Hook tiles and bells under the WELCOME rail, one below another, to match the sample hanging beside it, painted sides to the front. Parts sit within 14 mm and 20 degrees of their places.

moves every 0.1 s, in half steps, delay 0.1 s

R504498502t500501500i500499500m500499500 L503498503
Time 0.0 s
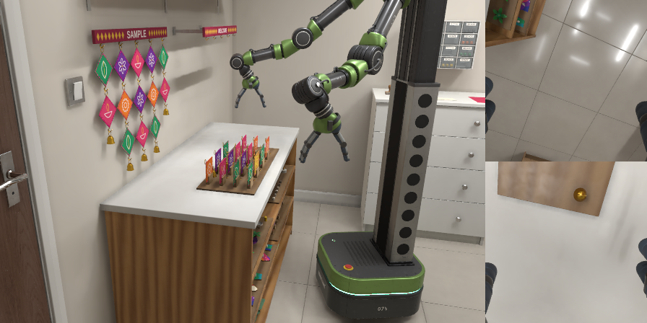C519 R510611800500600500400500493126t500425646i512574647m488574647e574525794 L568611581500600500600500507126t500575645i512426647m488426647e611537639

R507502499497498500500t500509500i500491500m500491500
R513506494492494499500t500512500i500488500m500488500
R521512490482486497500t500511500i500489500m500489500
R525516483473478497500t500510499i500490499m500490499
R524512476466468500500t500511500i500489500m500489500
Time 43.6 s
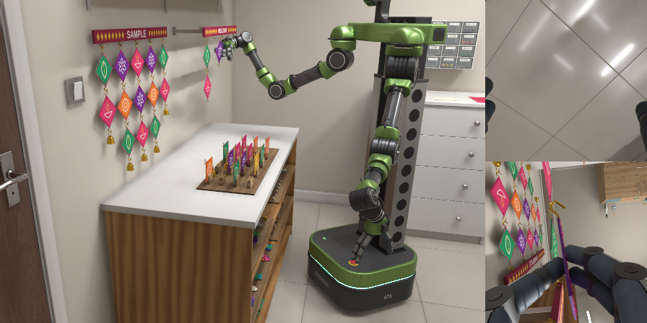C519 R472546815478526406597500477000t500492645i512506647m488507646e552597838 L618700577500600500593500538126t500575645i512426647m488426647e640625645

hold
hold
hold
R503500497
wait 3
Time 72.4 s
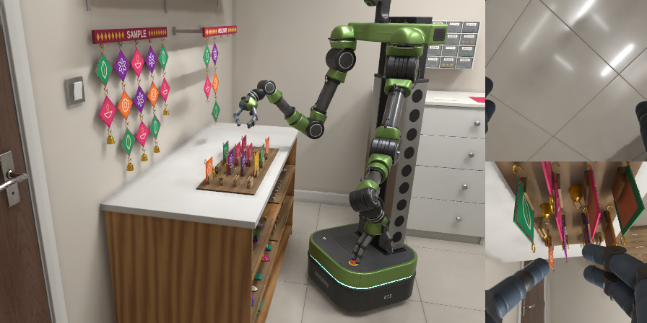C519 R503621731483570431597500476031t500476645i512523646m488523647e591638787 L618700577500600500593500538126t500575645i512426647m488426647e640625645

R515498355520498496500
R515500355520500496500
R513498356519500494500
R513498356519500494500
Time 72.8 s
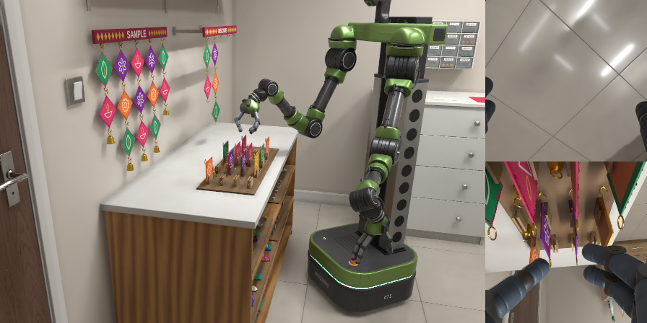C519 R505622706486578440597500477031t500476645i512523646m488523647e586633773 L618700577500600500593500538126t500575645i512426647m488426647e640625645

R513498362520500496500
R514498369519500497500
R511498390516500497500
R509498416511500498500
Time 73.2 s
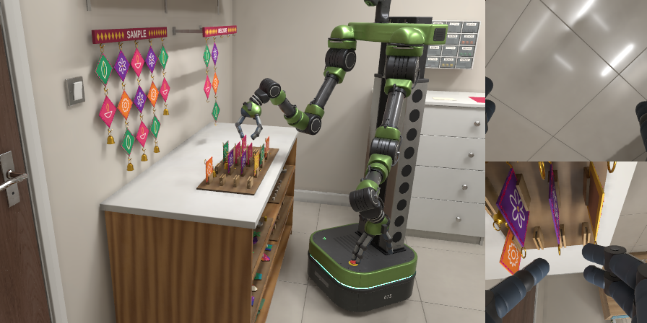C519 R507622684488585449597500477031t500476645i512523646m488523647e582624758 L618700577500600500593500538126t500575645i512426647m488426647e640625645

R507498447
hold
R502498493500500500500
hold
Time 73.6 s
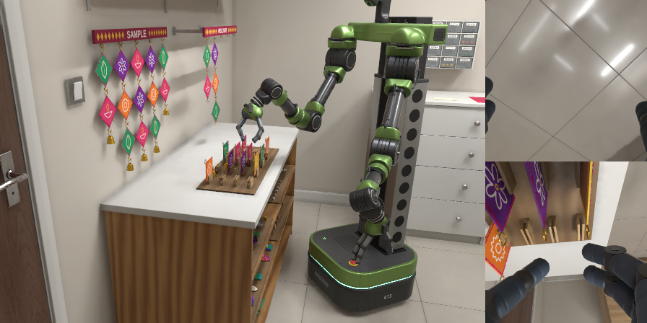C519 R507622677489587451597500477031t500476645i512523646m488523647e581620753 L618700577500600500593500538126t500575645i512426647m488426647e640625645

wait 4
R501498504
hold
hold
B499497500
R500498503 B497486500
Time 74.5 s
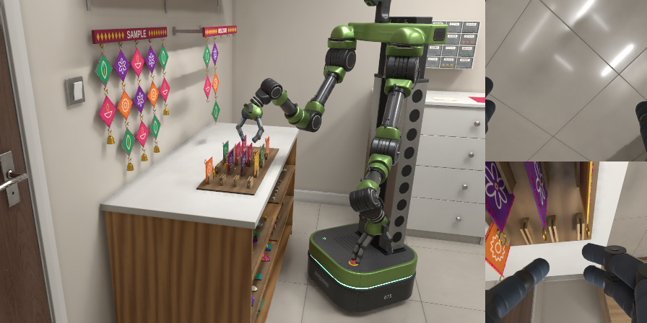C519 R507622677489587451597500477031t500476645i512523646m488523647e581620754 L618700577500600500593500538126t500575645i512426647m488426647e640625646

B495472499
B492458499
B490448498
B489441498
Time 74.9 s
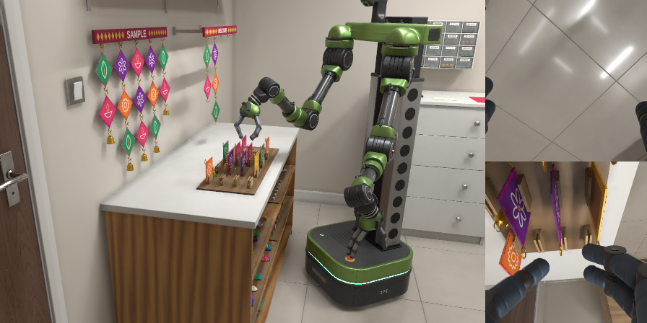C519 R503622693489587451597500477031t500476645i512523646m488523647e578621770 L614700593500600500593500537126t500575645i512426647m488426647e637626662

B489440499
B489444499
B490452499
B493463499
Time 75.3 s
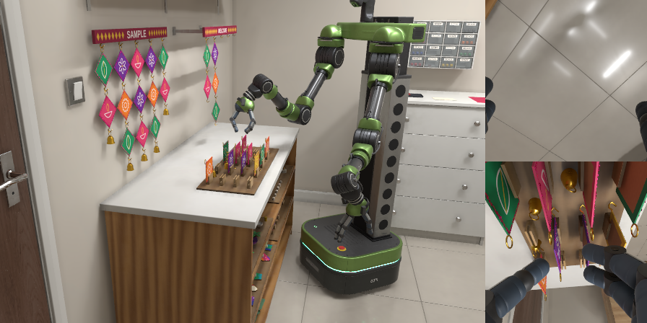C519 R498622718488586451597500477031t500476645i512523646m488523647e573620793 L608699617500600500593500537126t500575645i512426647m488426647e631625685

B496477499
B498491499
hold
hold
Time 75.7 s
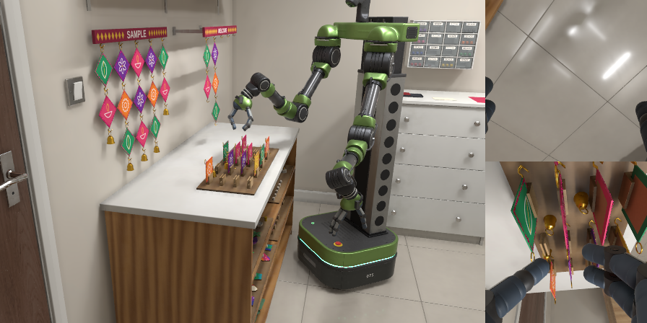C519 R497622725488586451597500476031t500476645i512523646m488523647e572620800 L607700623500600500593500537126t500575645i512426647m488426647e630625691

hold
R501498507
hold
hold
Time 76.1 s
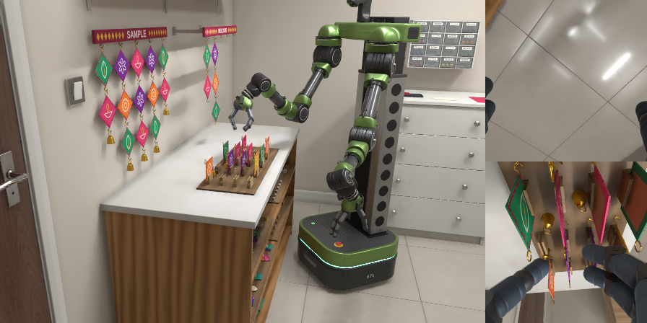C519 R497622724488587451597500476031t500476645i512523646m488523647e572620800 L607700623500600500593500537126t500575645i512426647m488426647e630625691

hold
hold
hold
hold
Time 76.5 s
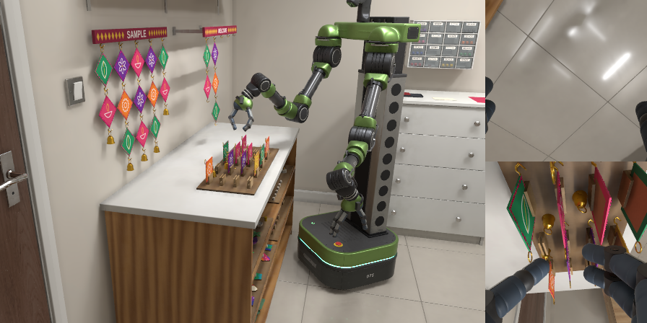C519 R497622724488587451597500476031t500476645i512523646m488523647e572620800 L607700623500600500593500537126t500575645i512426647m488426647e630625691

R501500504
R501508504
R500516506
R498530507
R498538510
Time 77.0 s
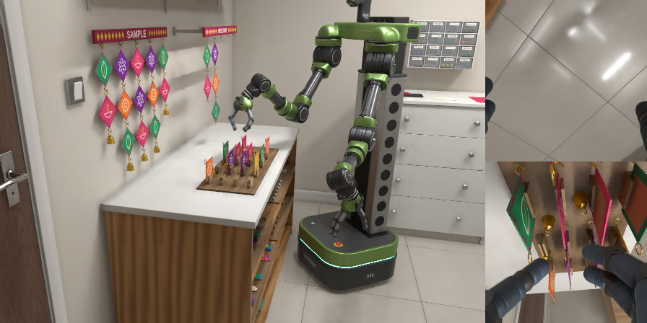C519 R497624724488587451597500476031t500476645i512523646m488523647e572621801 L607700623500600500593500537126t500575645i512426647m488426647e630625691

R498538510
R498532510
hold
R501510504
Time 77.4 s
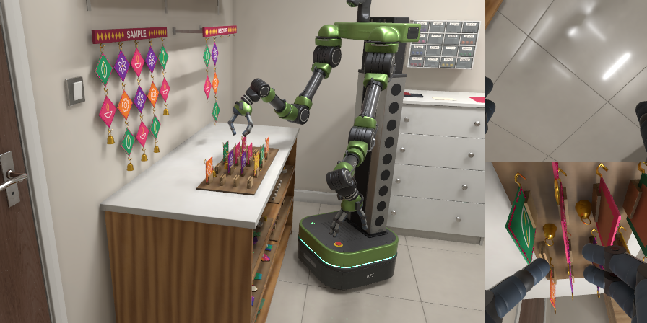C519 R497630725488587451597500476031t500476645i512523646m488523647e574623803 L607700623500600500593500537126t500575645i512426647m488426647e630625691

hold
hold
hold
R501510502t500504500i500497500m500496500
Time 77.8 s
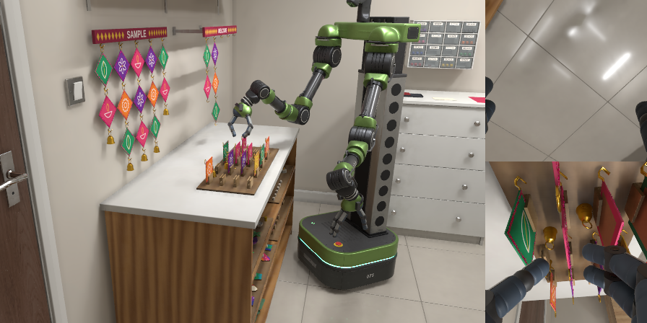C519 R497631726488587451597500476031t500476645i512523646m488523647e574624803 L607700623500600500593500537126t500575645i512426647m488426647e630625691

R501522502t500505500i500496500m500495500
R501538502
R501548504t500505500i500496500m500495500
R500556503t500505500i500496500m500495500
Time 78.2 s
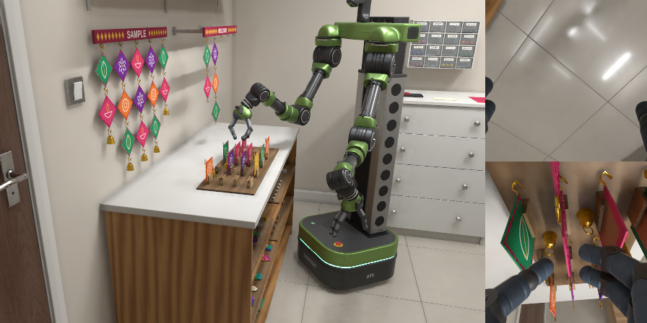C519 R497636725488587451597500476021t500481645i512519646m488518647e575625804 L607700623500600500593500537126t500575645i512426647m488426647e630625691

R501558504t500505500i500496500m500495500
R501552502t500505500i500496500m500495500
R501540502t500505500i500496500m500495500
R501526502t500505500i500496500m500495500
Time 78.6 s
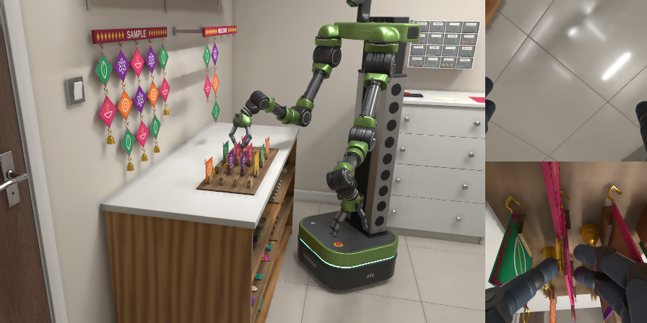C519 R497645725488587451597500476010t500487645i512515646m488513647e577627806 L607700623500600500593500537126t500575645i512426647m488426647e630625691

Rt500505500i500496500m500495500
Rt500505500i500496500m500495500
Rt500505500i500496500m500495500
Rt500501500i500496500m500499500
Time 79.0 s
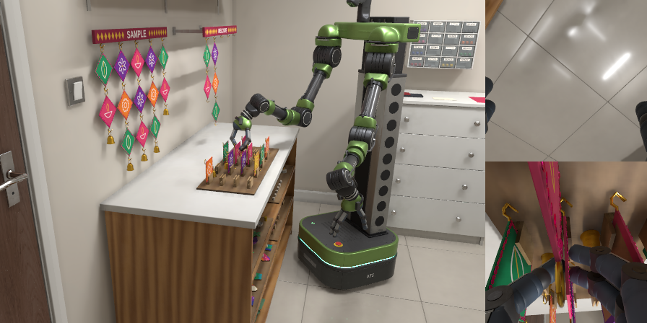C519 R497647725488587451597500476000t500492646i512510646m488508647e578628807 L607700623500600500593500537126t500575645i512426647m488426647e630625691

R503494503i500496500
R501482502t500504498i500499499m500496498
R501464502t500509496i500496498m500492497
R501434502t500514494i500493497m500489496
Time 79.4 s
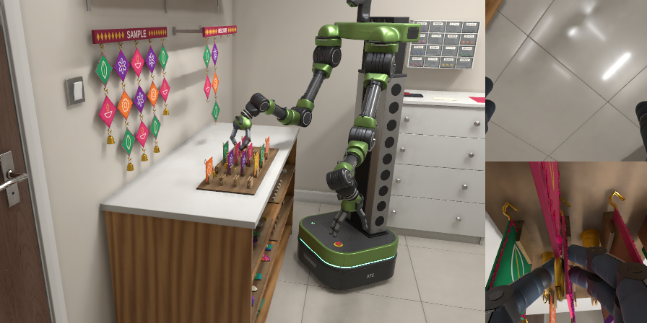C519 R497645725488587451597500476000t500492645i512509646m488508647e577627806 L607700623500600500593500537126t500575645i512426647m488426647e630625691

R501408504t500514493i500491496m500489495
R501384504t500513494
R501368504m500489495
R501360510
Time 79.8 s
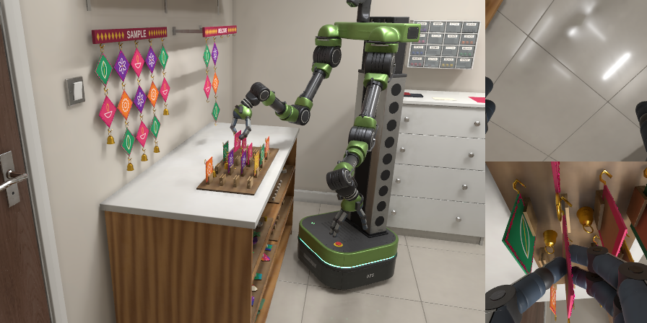C519 R497628726488586451597500476000t500494645i512509646m488507647e573623802 L607700623500600500593500537126t500575645i512426647m488426647e630625691

R501360523t500512494
R501372550493500501500
R503388580487500503500
R502408607480498504500
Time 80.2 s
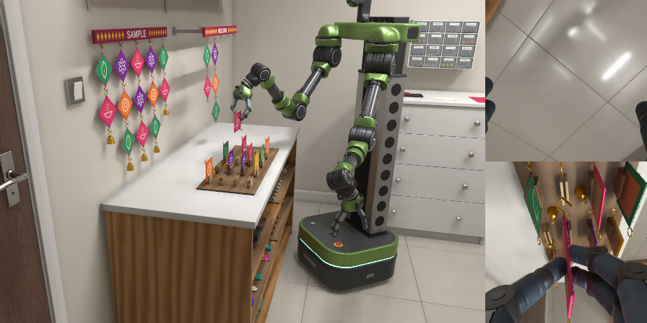C519 R497606732487585449597500476000t500494645i512509646m488507647e567617800 L607700623500600500593500537126t500575645i512426647m488426647e630625691

R503422622480498504500
R501430629480500504500
R502434631480500504500
R502436631478500506500
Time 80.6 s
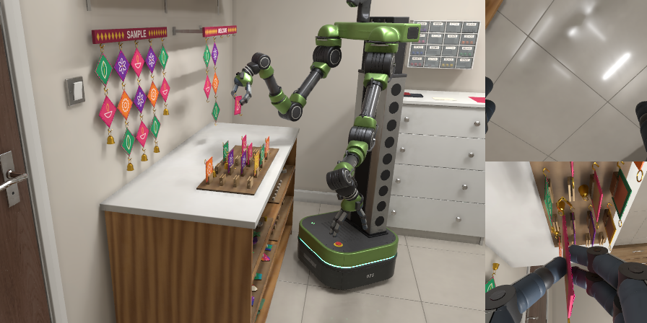C519 R497594752485578439597500476000t500494645i512509646m488507647e564621810 L607700623500600500593500537126t500575645i512426647m488426647e630625691

R502434631478498506500
R502434631478498506500
R502434631480500504500
R502434631480500504500
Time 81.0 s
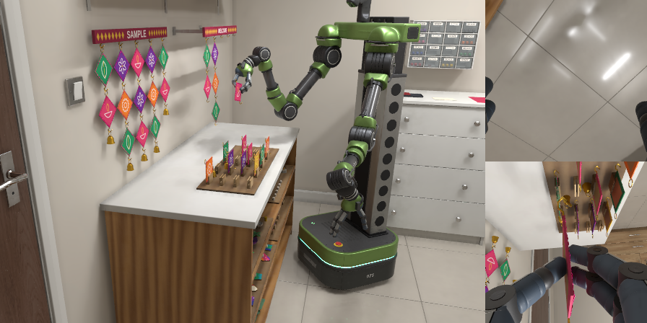C519 R497583773483569430597500477000t500494645i512509646m488507647e558622822 L607700623500600500593500537126t500575645i512426647m488426647e630625691

R502434631479500503500
R502436631479498503500
R503434632478498506500
R503434632478500506500
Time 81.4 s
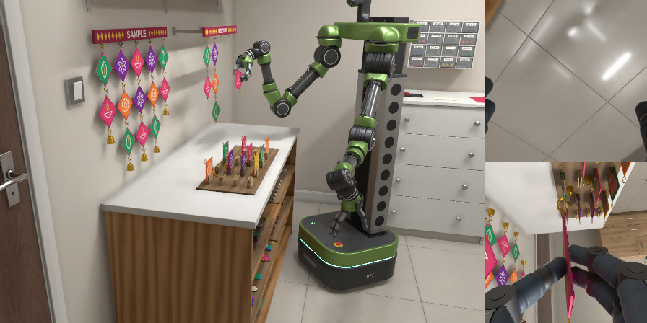C519 R497572794482559422597500477000t500494645i512509646m488507647e552620838 L607700623500600500593500537126t500575645i512426647m488426647e630625691

R503434632478500506500
R502436631478500506500
R502434631478500506500
R501436629478500506500
